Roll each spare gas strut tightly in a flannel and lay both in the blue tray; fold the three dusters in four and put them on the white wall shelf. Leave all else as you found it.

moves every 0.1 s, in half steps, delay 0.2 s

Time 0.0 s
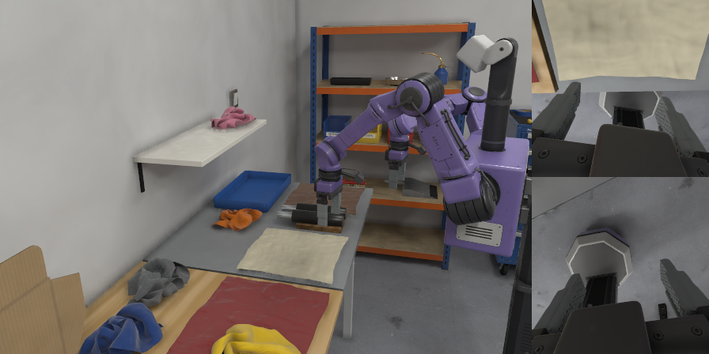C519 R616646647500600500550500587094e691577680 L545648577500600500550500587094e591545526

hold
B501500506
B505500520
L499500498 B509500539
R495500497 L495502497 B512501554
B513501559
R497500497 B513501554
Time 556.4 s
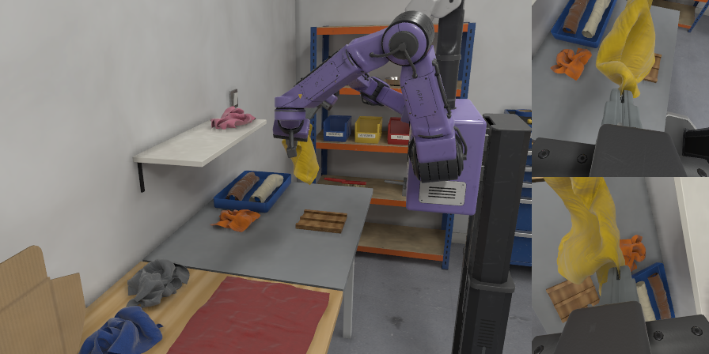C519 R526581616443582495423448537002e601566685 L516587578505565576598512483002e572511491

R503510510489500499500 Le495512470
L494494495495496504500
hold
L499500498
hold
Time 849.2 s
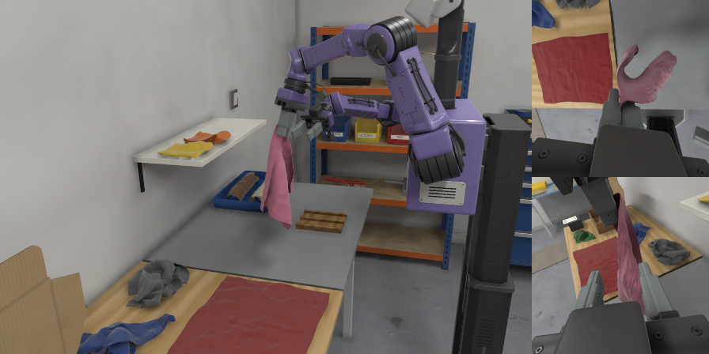C519 R524586599443531424420500560046e620587691 L509580578472595487555527579005e569513516

hold
hold
hold
hold
hold
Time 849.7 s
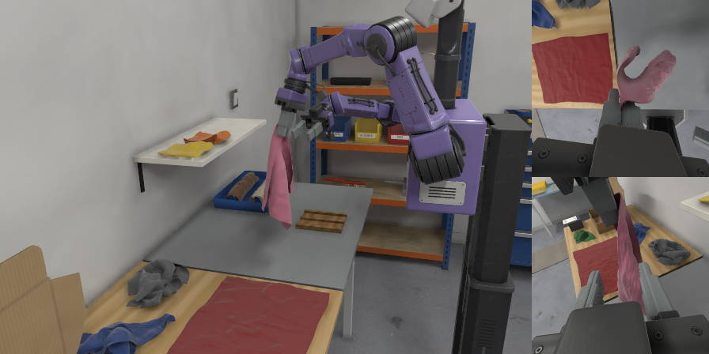C519 R524586599443531424420500560046e620587691 L509580578472595487555527579005e569513516

hold
hold
hold
hold
hold
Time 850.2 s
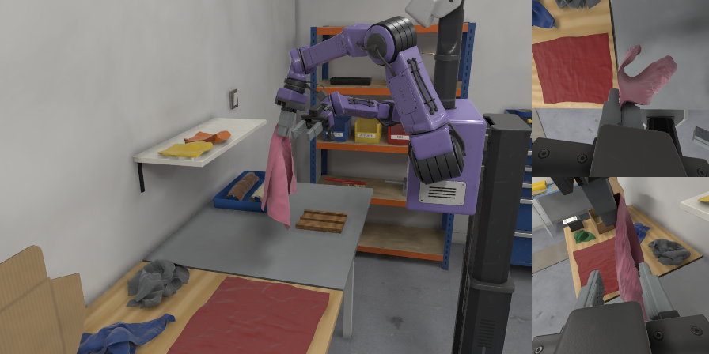C519 R524586599443531424420500560046e620587691 L509580578472595487555527579005e569513516

hold
hold
hold
hold
hold
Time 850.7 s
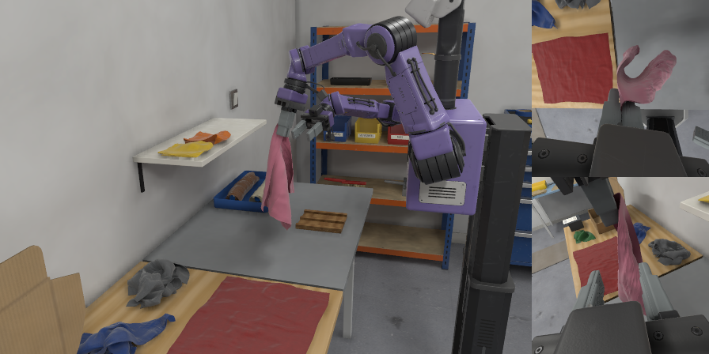C519 R524586599443531424420500560046e620587691 L509580578472595487555527579005e569513516

hold
hold
hold
hold
hold
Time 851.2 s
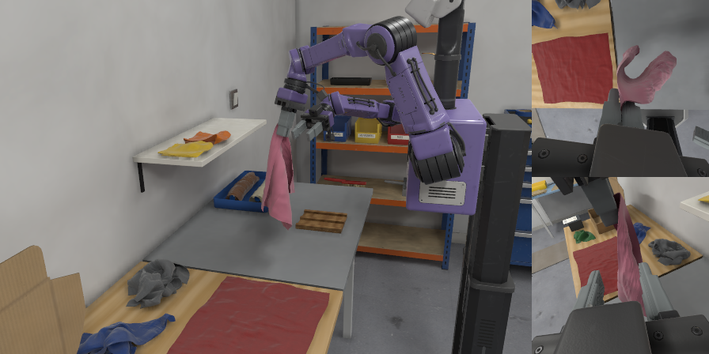C519 R524586599443531424420500560046e620587691 L509580578472595487555527579005e569513516

hold
hold
hold
hold
R493502498500510500500 L494500500500492500500
R486504494498518501497 L488500502500484500500e491506511
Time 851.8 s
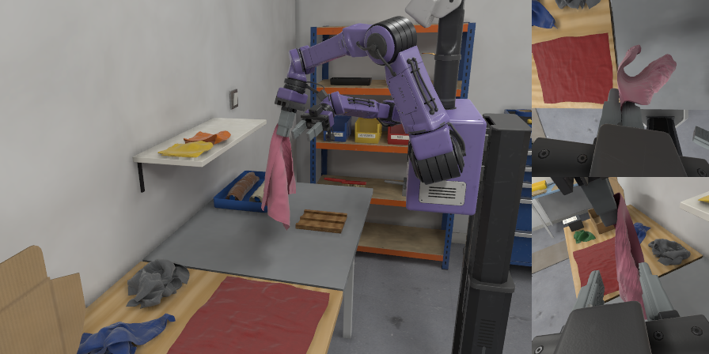C519 R524586599443531424420500560046e620587691 L509580578472595487555527579005e569513516

R483504491499524502500 L484500501500480500500e489510518
R482504489499524502500 L482500501500478500500
R480502489499524502500 L482500501500478500500
R482502489497524503500 L482500501500478500500
R481502491497526503500 L482500501500478500500
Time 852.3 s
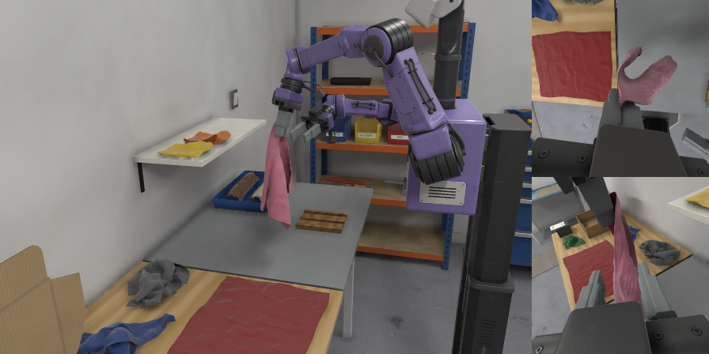C519 R522587598435530430427500568043e619586691 L507580578474595484547527584005e568514519

R481502491497526503497e472526490 L482500501500478500500
R478502490499526502500 L482500501500478500500
R476502490499526502497 L482500501501478502500
R476502489499526502500 L480500502501478502500
R478502488497526503500 L482500501500478500500
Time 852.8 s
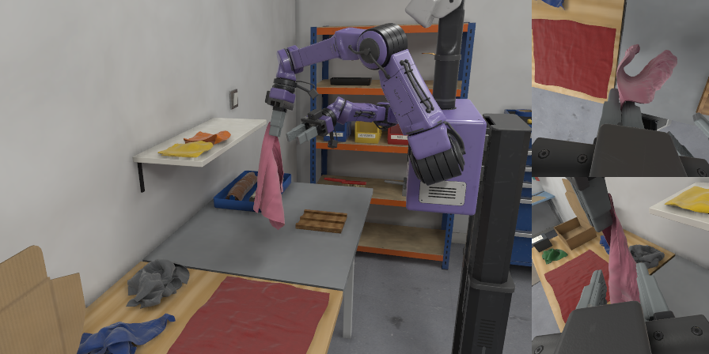C519 R517588596423528443440500580040e613589690 L503580579477595480533527590005e566516524

R478502488497526503500 L482498501500478500500
R478504488499526502500 L482498501500478500500
R476502489499526502500 L482500501500478500500
R478502490499526502497 L482500501500478500500
R485500492499518502497
